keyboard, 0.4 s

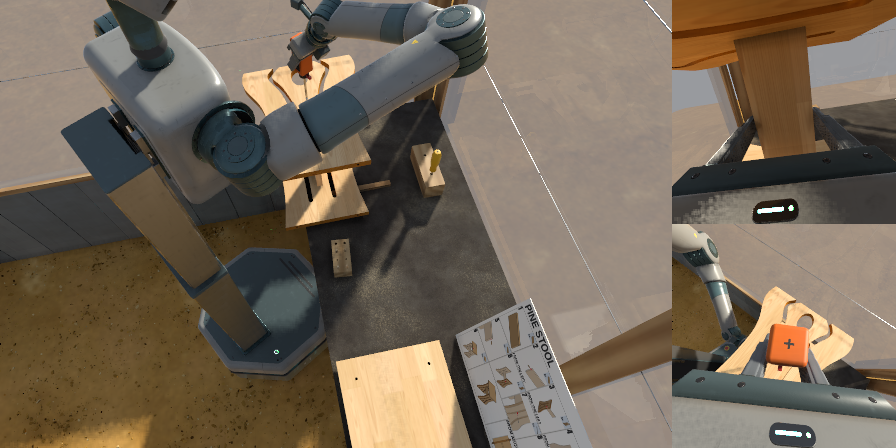R -143 868 1000, -38 82 42, 75 1 66, 42. L -135 1217 959, 98 -1 20, 20 1 -98, 100. Base. Camera 2099, -4 88 48, 100 5 0

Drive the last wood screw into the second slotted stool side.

R> a2 f15 w2 x10 L> x10
